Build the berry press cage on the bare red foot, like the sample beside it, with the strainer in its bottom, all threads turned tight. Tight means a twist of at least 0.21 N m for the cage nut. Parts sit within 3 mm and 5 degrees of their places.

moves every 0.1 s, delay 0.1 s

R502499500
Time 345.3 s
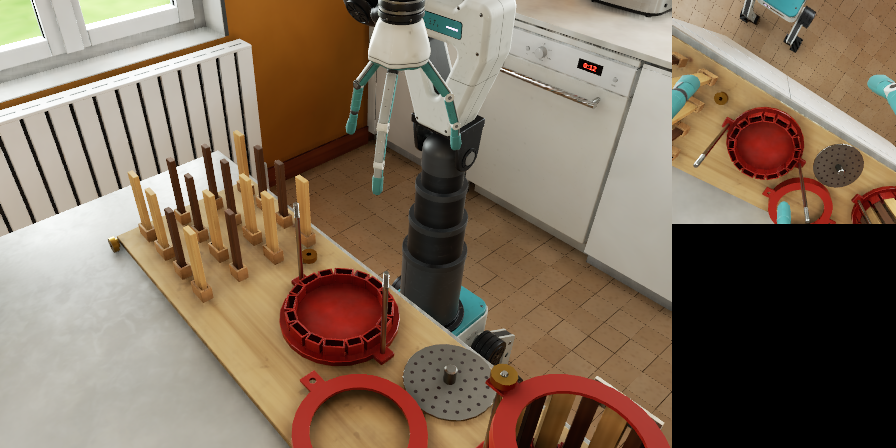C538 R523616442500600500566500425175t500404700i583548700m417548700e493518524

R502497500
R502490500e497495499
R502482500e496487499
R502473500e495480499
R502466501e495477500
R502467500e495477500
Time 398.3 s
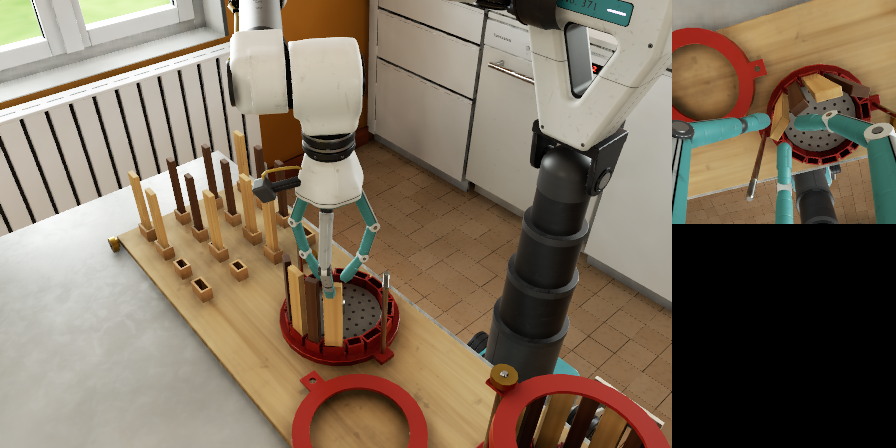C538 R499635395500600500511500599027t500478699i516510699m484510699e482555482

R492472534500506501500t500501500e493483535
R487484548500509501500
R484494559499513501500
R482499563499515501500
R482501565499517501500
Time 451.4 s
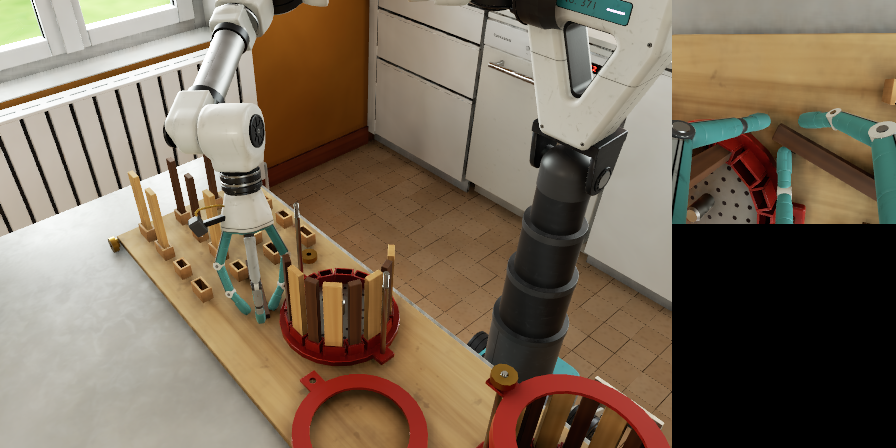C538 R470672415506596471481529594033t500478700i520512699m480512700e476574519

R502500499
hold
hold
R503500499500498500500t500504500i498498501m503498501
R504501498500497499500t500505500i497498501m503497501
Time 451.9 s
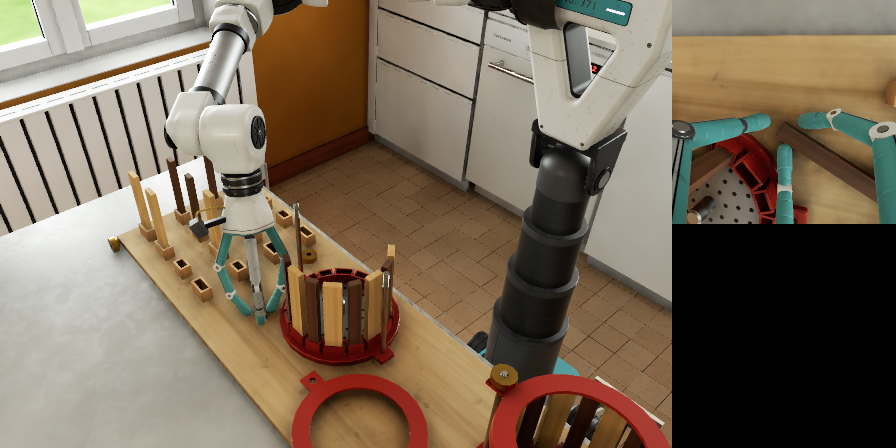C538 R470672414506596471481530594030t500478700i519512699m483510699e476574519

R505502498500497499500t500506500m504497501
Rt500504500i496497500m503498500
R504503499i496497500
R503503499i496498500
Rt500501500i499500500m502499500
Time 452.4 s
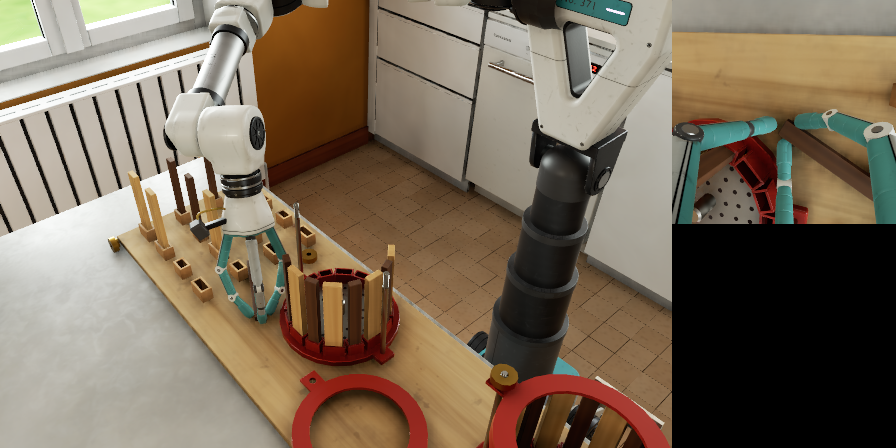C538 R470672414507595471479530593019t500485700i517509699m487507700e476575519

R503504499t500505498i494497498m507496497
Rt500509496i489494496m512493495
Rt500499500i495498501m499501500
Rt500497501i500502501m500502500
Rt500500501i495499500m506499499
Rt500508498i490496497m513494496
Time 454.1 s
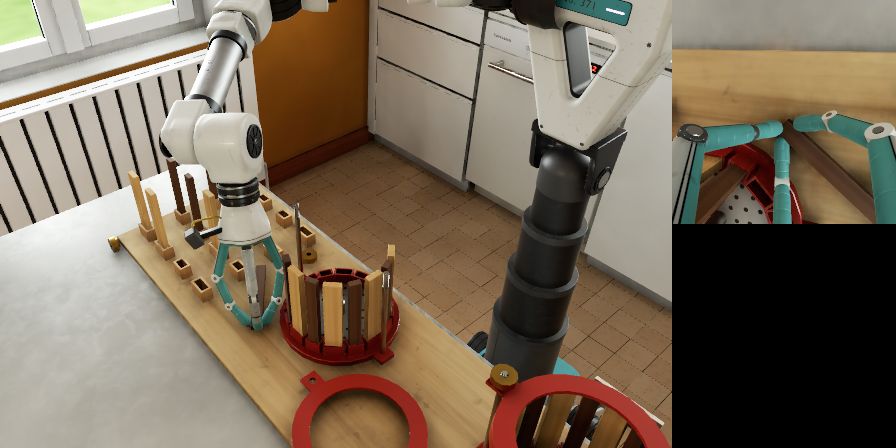C538 R469673408506595471482530594012t500492698i515509698m489504699e476575514

R493499467500506500500t500499500i495497499m509500497
R494499468500505500500m508500498
R496499475500504500500t500498500i496498499m507501498
R498499484t500501500i494498498m509500497
Rt500504499i491496498m509496497
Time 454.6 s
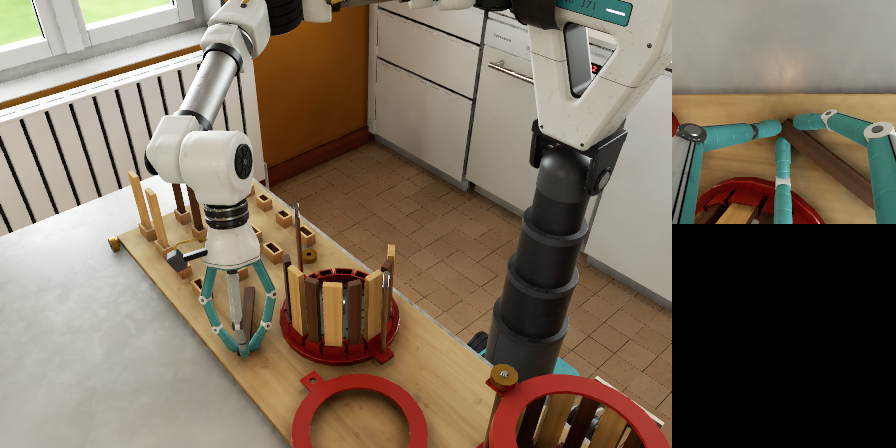C538 R465672395504596471489529595014t500490698i516508698m490505699e477577501

Rt500506498i488494496m512494495
hold
Rt500502499i491496497m511497496
Rt500501500i494498499m508499498
Rt500501500i498499499m503500499
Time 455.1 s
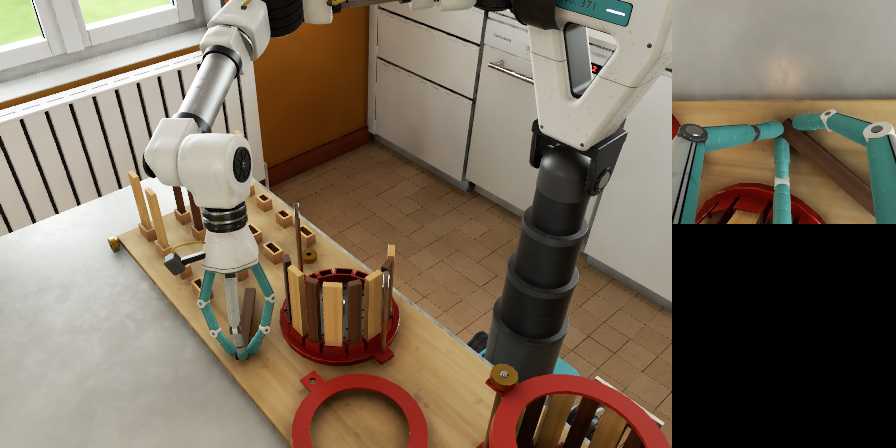C538 R465673395504596471489530595011t500492697i516507698m489504699e477577500

Rt500499500i501500500m499500500
Ri501501500m499500500
Rt500498500i501501500m499501500
Rt500497500i502502500m498501500
R501498500t500492501i506504501m494504500
R501496500t500490501i507505501m494505500
R501493500t500492501i508506501m496505500
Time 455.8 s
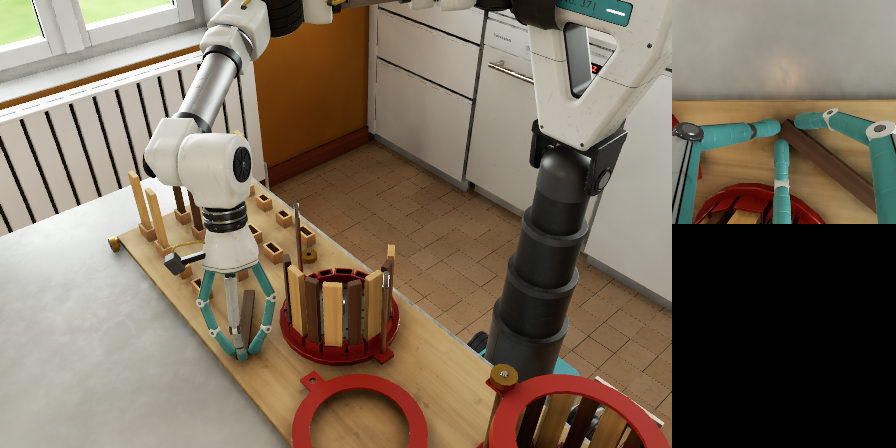C538 R465672395504596471489530595019t500487697i518509698m485506699e477577500

R502486500t500495501i507506501m498503500
R502479501i501502500
R502479506498501500500t500498501i497498500
R501483514496502500500i495497500
R500491530493503500500i495497500
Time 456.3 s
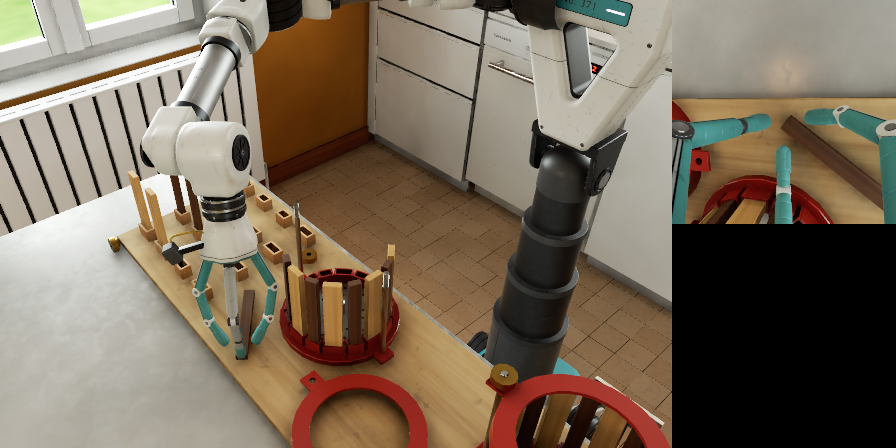C538 R465667396504595470490531595035t500478699i524514699m481511699e476574504

R499495545490504500500e498500565
R500497557487505500500e502503580
R501498562486506499500e509507588
R501498554487505499500e513509580
R501499543489505499500e514508563
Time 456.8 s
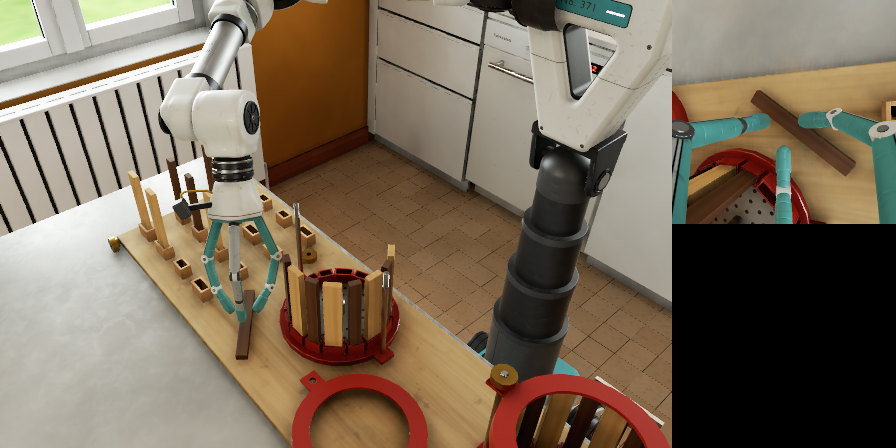C538 R464665412501590457495543590032t500478699i520512699m481511699e476574528

R502499525492503499500
R502499511
hold
R502499500500500500500
hold
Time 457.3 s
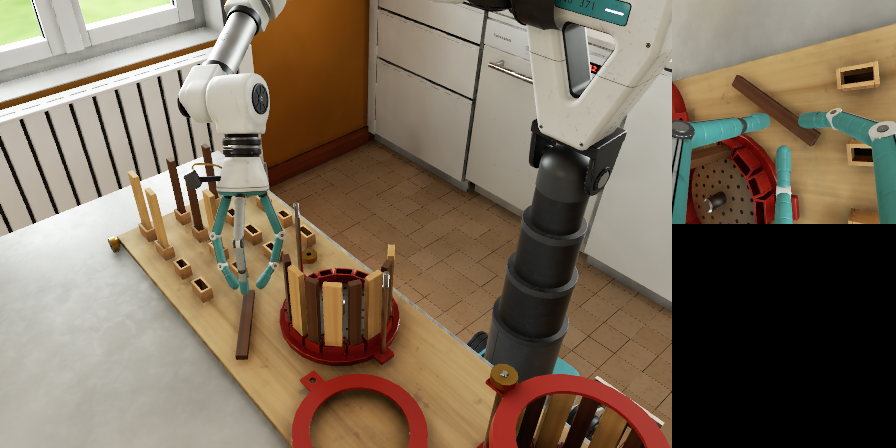C538 R464664422500585447499553585032t500478699i520512699m481511699e480576544

hold
R501507500501499500500
R500515499501498500500
R500521499
R500520499t500503500i498499500m502500500
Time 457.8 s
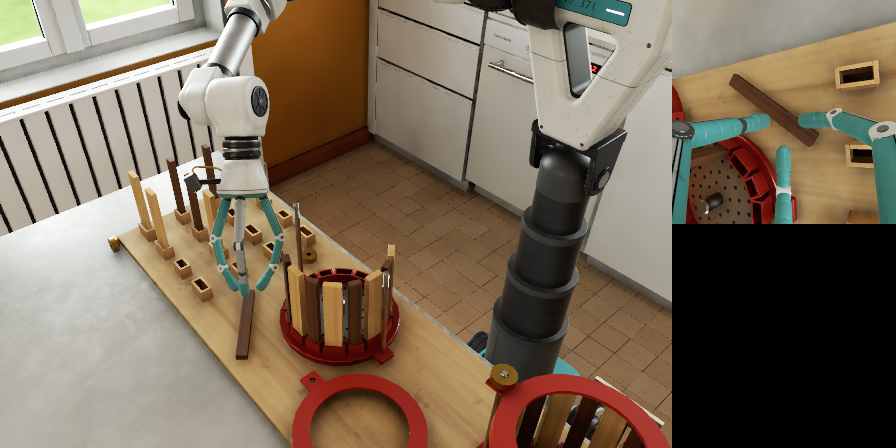C538 R464666422501585448499552585032t500478699i520512699m481511699e480577543

R501514500500499500500t500508500i494496500m507497500
R501508500t500511500i490494500m510495500
Rt500502500i498499500m502499500
R502502500t500504498i493497498m506497498
Rt500507496i489495495m511495495
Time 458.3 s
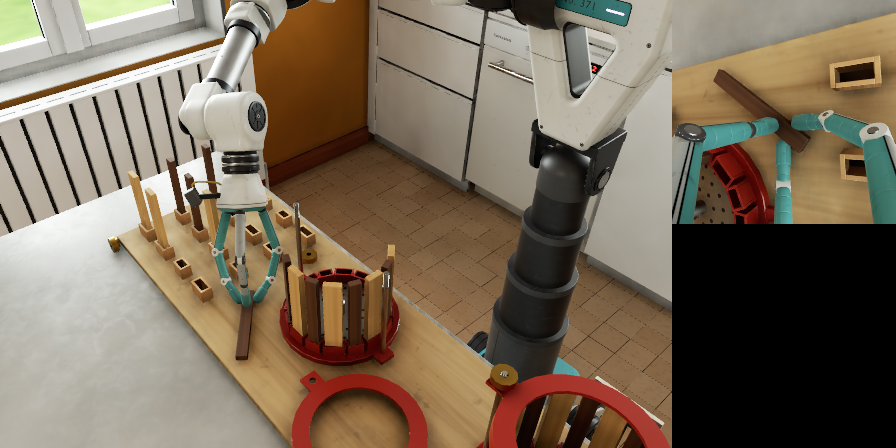C538 R464672422502585448498552585017t500487699i514507699m486507699e480579542

R502502500t500509497i487494496m513494496
Ri488496496m512495496
hold
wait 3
R502492500t500501500i491498497m509498497
R502483500t500499500i493500498m507500498
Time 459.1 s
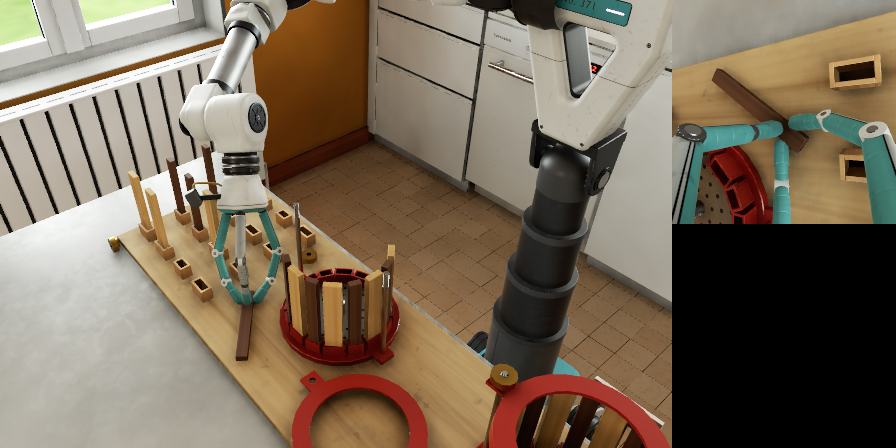C538 R464673422502585448497552585011t500492697i513504698m487504698e480580542

R501473499t500497501i495500499m505501499
R502468500i496501499m504501499
R502467499502500501500t500497501m503501499
R502467499504500500500i497501500
R502471498506500500500t500498501i497501500m503501500
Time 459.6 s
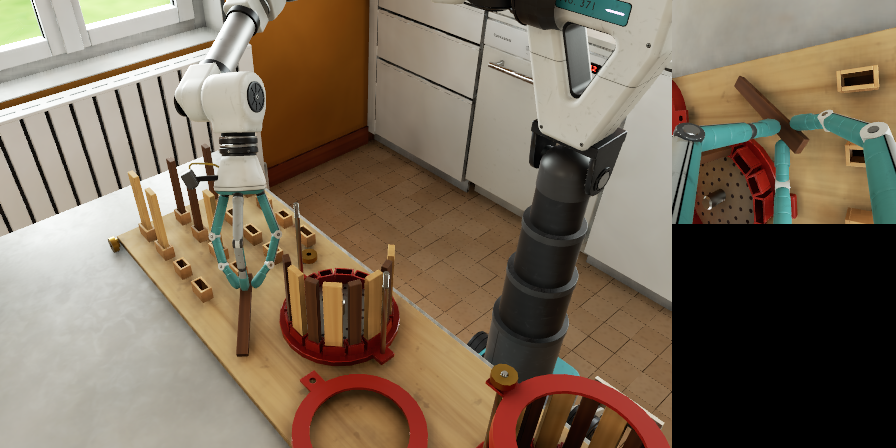C538 R464663422502586449498551586015t500489698i514506698m486506698e480576543

R502481498505500500500i498501500m503500500e498489494
Re499493497
Rm502500499
hold
hold
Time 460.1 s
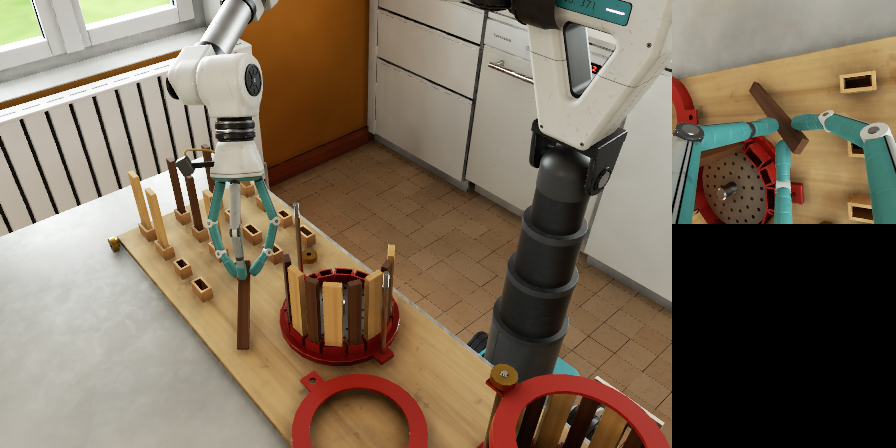C538 R464657422502588453497547588017t500487699i514507699m486507699e479572541

hold
R502491499504500500500
R502483499508500501500t500499500
R502474497512500501500
R502470496516500501500
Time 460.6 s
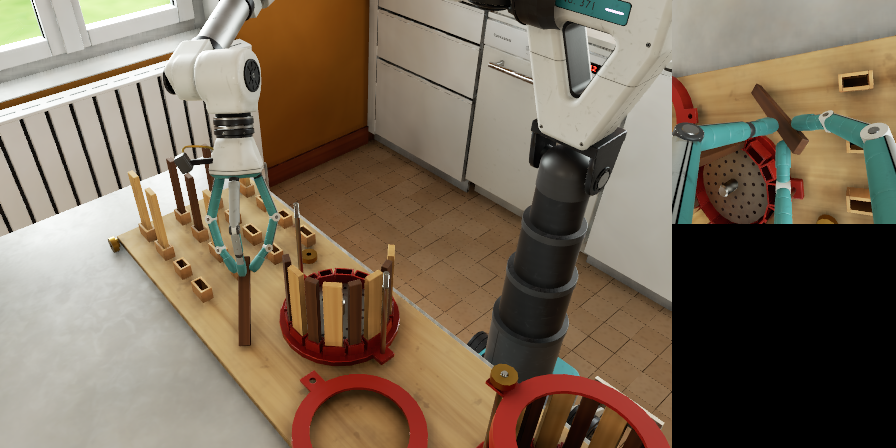C538 R464653422501591459497541591017t500486699i514507699m486507699e478569538

R502467495519500501500
R502466495520500501500
R501466496520500501500
R502466496519500501500
R502468497517500501500
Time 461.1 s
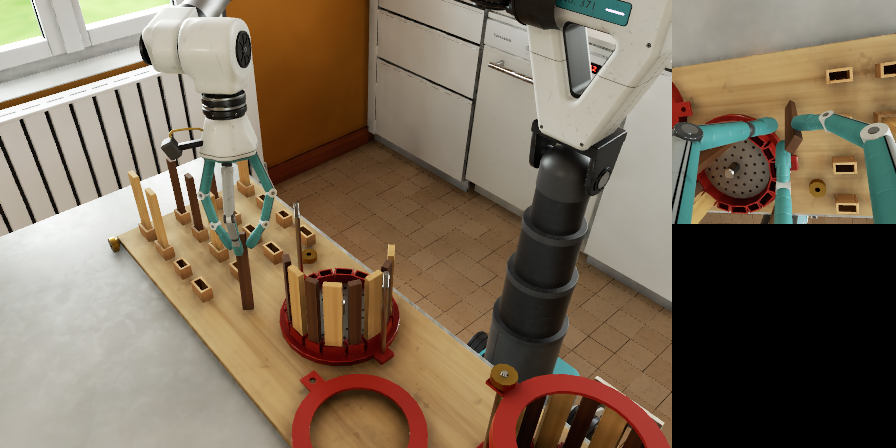C538 R464642422501598482497518598018t500486699i514507699m486507699e477561524

R502471497514500501500
R502479498509500501500
hold
hold
hold
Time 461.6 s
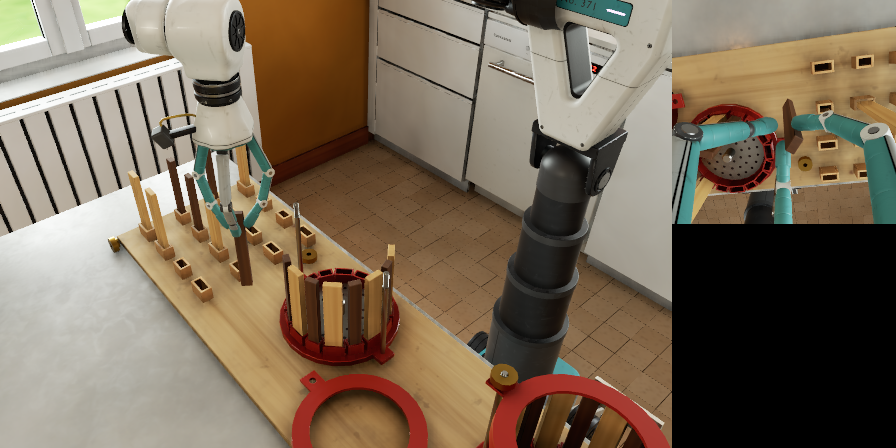C538 R464634422500600497497503600018t500486699i514507699m486507699e477554513

hold
hold
hold
hold
hold
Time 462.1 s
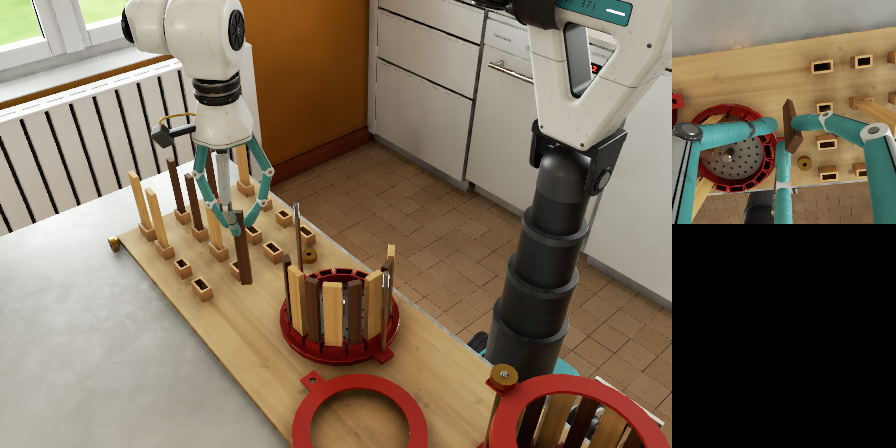C538 R464634422500600497497503600018t500486699i514507699m486507699e477554512

hold
hold
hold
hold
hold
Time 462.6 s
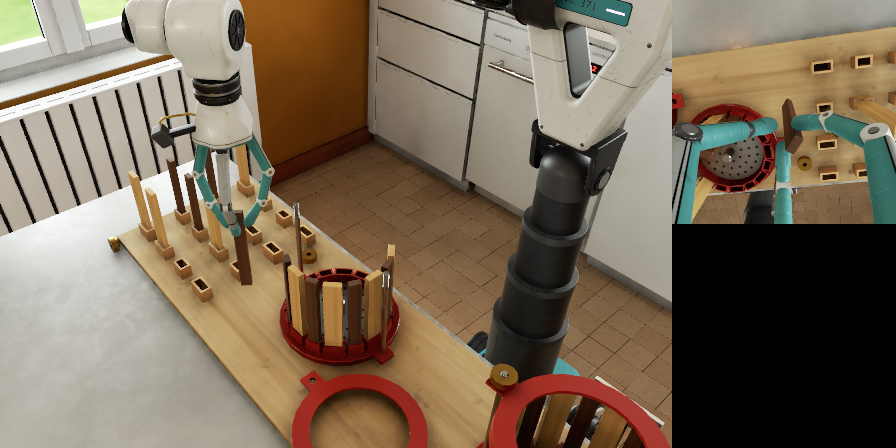C538 R464634422500600497497503600018t500486699i514507699m486507699e477554512

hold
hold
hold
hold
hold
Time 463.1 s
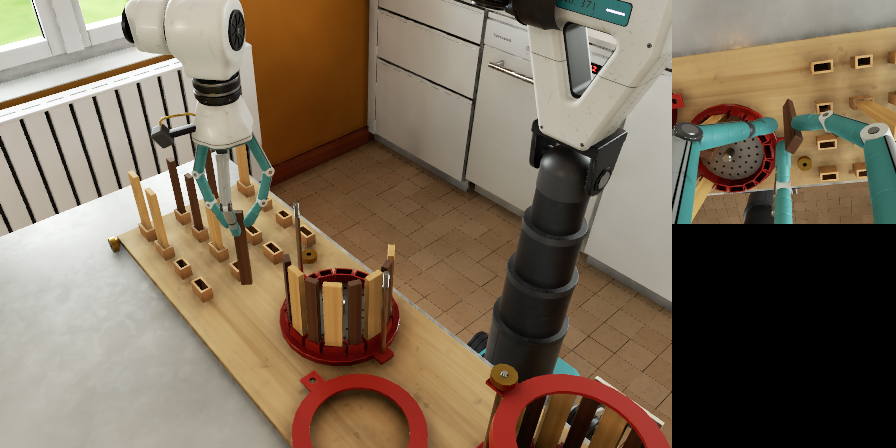C538 R464634422500600497497503600018t500486699i514507699m486507699e477554512

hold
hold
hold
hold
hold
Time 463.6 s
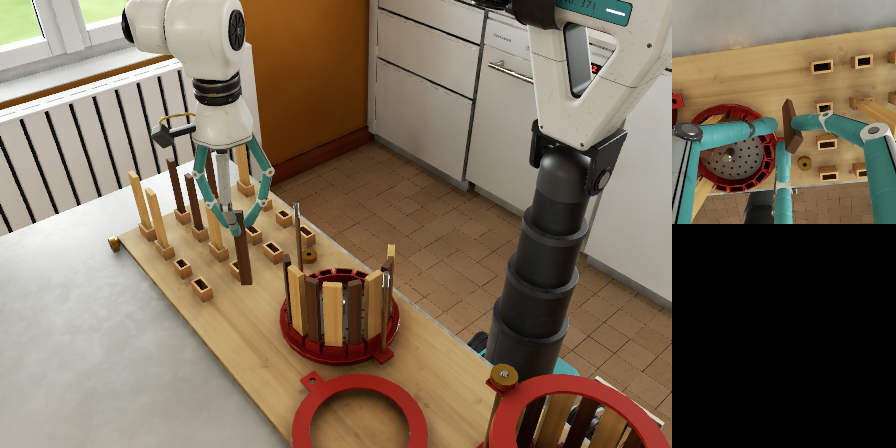C538 R464634422500600497497503600018t500486699i514507699m486507699e477554512

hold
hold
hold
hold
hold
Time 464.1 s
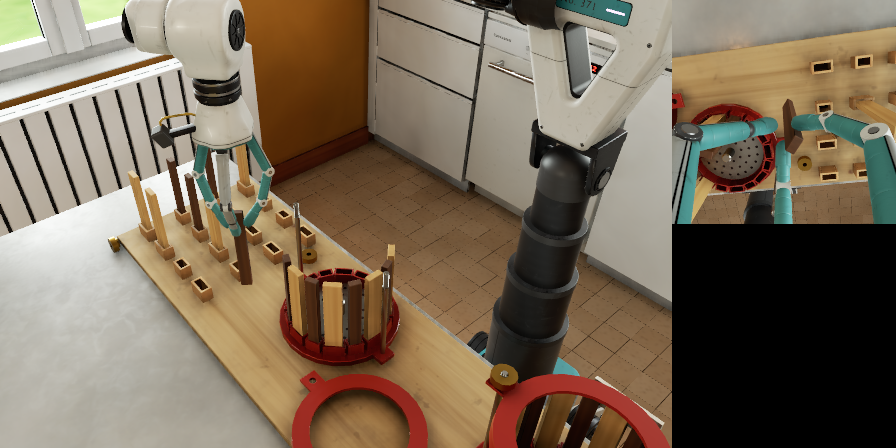C538 R464634422500600497497503600018t500486699i514507699m486507699e477554512

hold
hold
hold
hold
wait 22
R498499506501510500500e500498503
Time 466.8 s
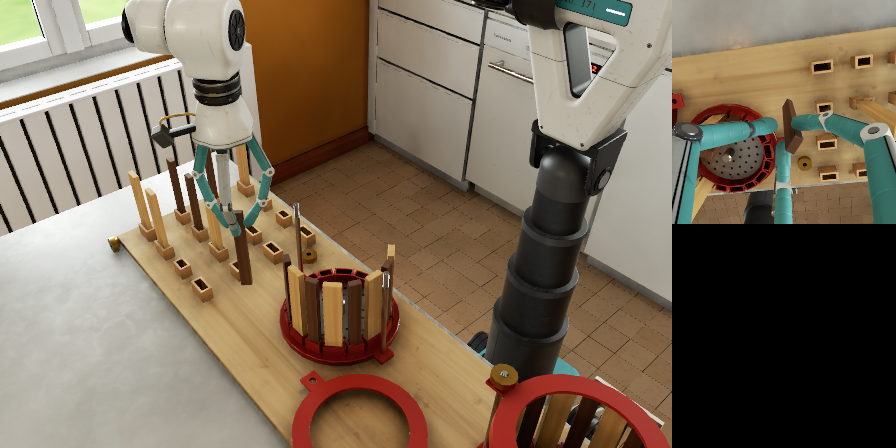C538 R464634422500600497497503600018t500486699i514507699m486507699e477554512

R494498513502520499500t500504499i493497498m507497498e501496509
R491498518502531499500t500506498i491496497m509496497
R491498521502539499500t500506498i490496497m510495497
R490498521503544499500
R491498520503546499500
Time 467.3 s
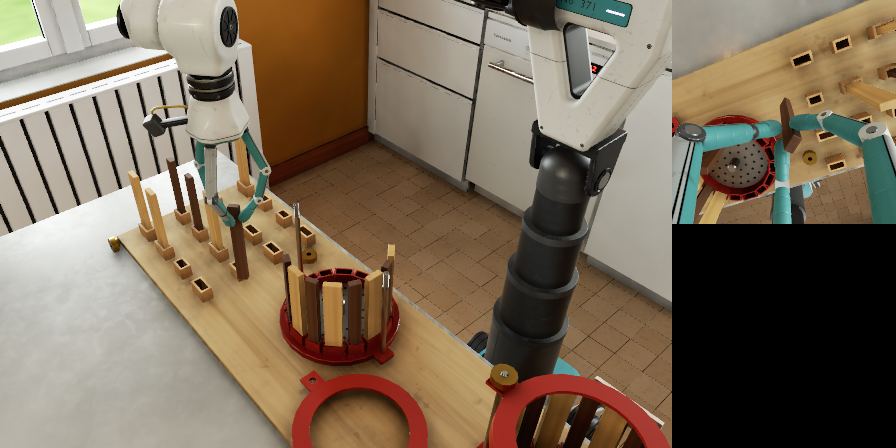C538 R461634427501600499525501597012t500492697i513505699m487505698e478552515

R490499520503543500500i491498497
R491500520502538500500
R493506517502527500500
R496510512501516500500
R498510506501508500500
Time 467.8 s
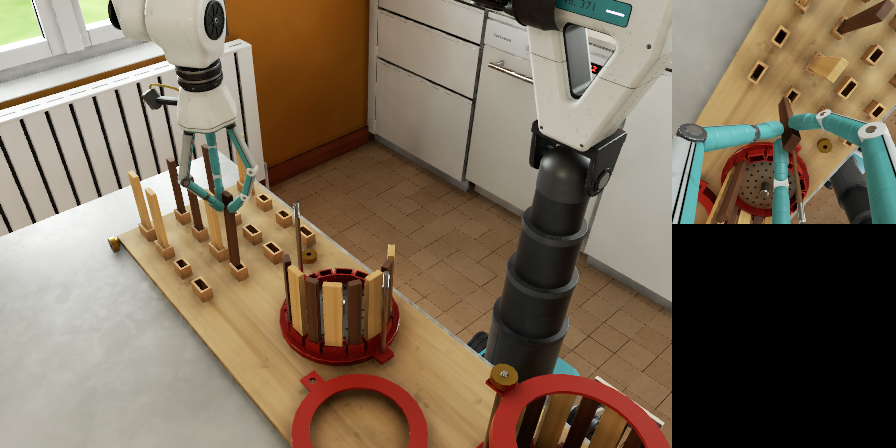C538 R457634436502600501573498568010t500493697i513504699m487504698e478552521

R500505502
hold
hold
hold
hold
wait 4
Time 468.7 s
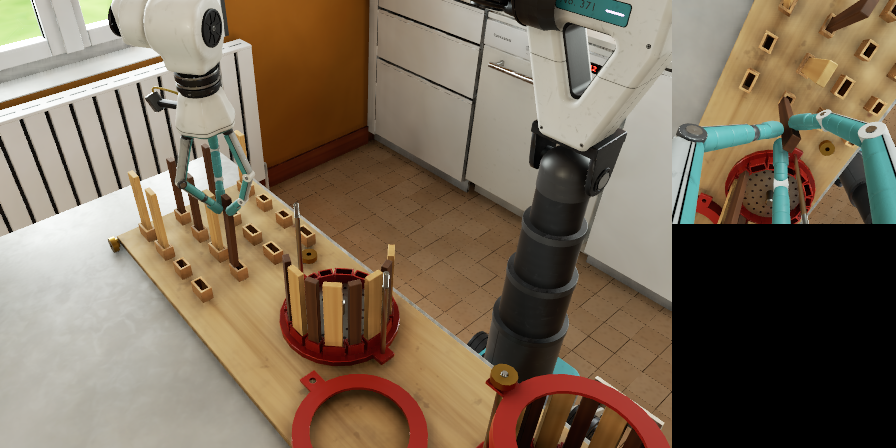C538 R456637437502600502578497562010t500493697i513504699m487504698e478553521

hold
R502500500
R503502501501499499500
R504504501502499499500
R504504501502499499500
R503503500
R502503500
R502503500
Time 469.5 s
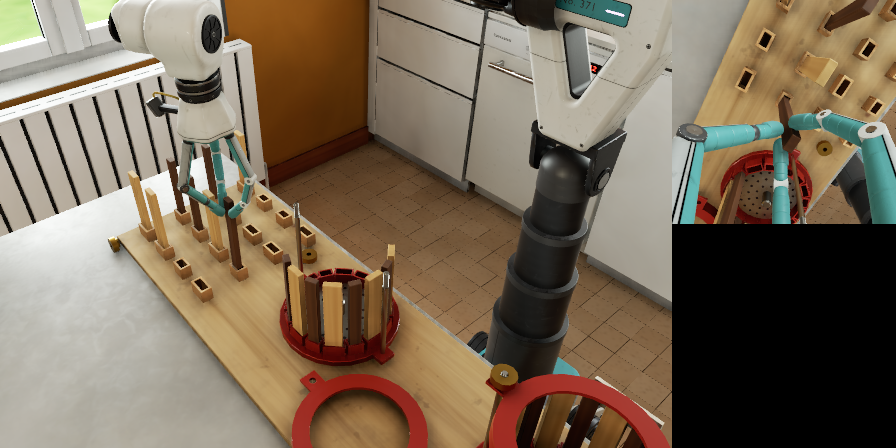C538 R457638438503600504577495563010t500493697i513504699m487504698e477554520

R502503500
R502502500
R502503500
R501505500e500500500
R501506500
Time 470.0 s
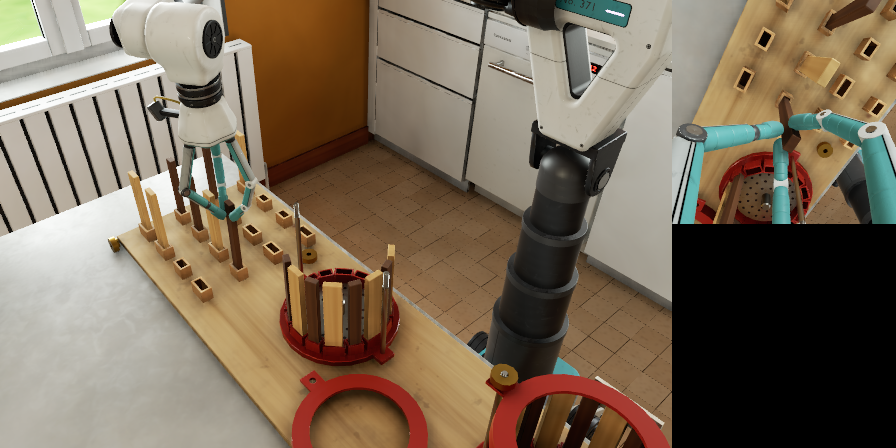C538 R457640438503600504577495563010t500493697i513504699m487504698e477555520

R501506500
R502506500
R502506500
R502506500
R502506500
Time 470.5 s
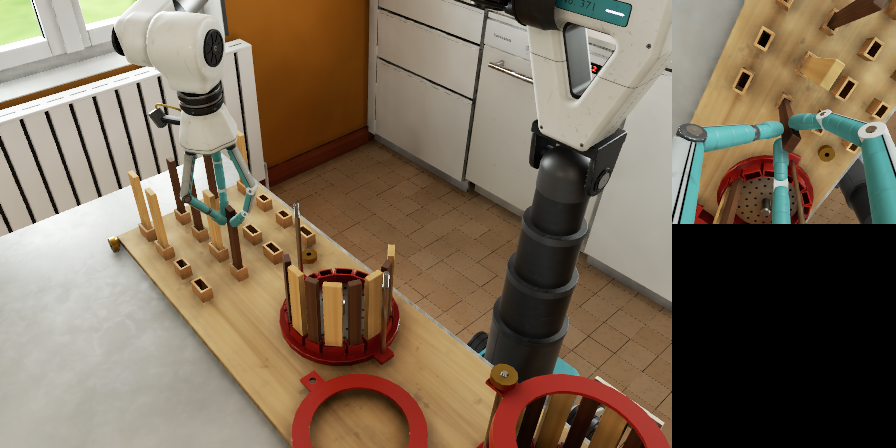C538 R457643438503600504577495563010t500493697i513504699m487504698e477555520

R502506500
hold
hold
R501498500
hold
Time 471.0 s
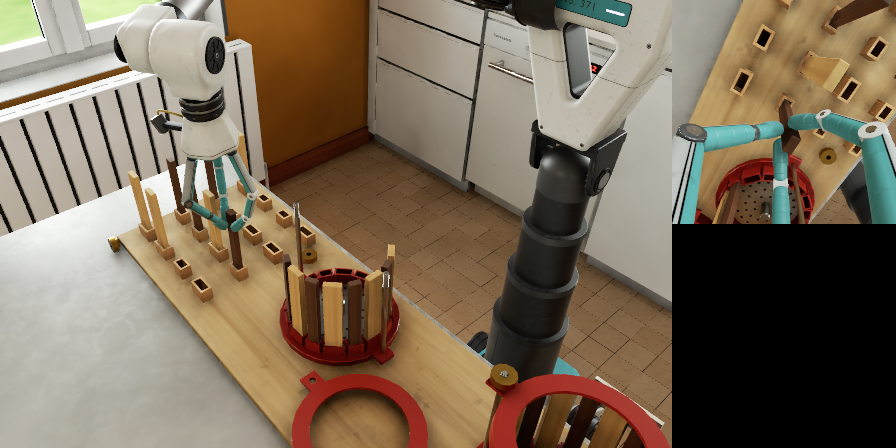C538 R457645438503600504577495563010t500493697i513504698m487503698e477556520

hold
hold
hold
R502498500
hold
Rt500498501i493500498m507500498
